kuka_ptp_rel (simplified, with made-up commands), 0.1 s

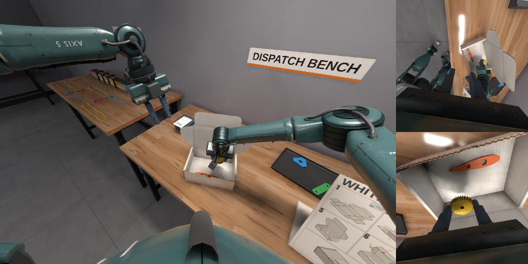R joints 88 21 -115 90 -113 64 -89, 523 -91 877, 32 -8 -94, 21 98 -2, 49. L joints 119 36 -109 91 -56 81 -89, 474 127 1143, -6 -22 -97, 66 -74 13, 33. Torso joints 447. Base. Head 1 40. Camera 114 2 1385, 76 2 -64, 2 -100 0

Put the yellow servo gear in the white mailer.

R: PTP_REL {A1 -2.17, A2 -1.12, A3 -0.54, A4 -3.19, A5 -0.88, A6 -1.78, A7 -0.63}
R: GRIP(44.1)
